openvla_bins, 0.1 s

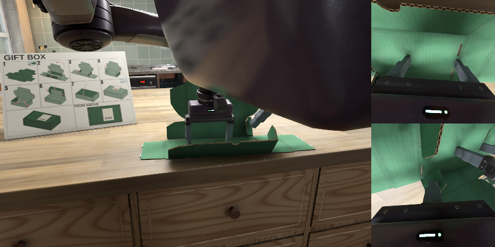R 207 -1 719, -53 68 51, -85 -36 -39, 0. L 65 54 673, 1 91 40, -100 4 -8, 99. Base. Camera 268, -2 -95 -30

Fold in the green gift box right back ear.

124 129 132 128 128 128 0 128 128 128 128 128 128 229 128 128 128
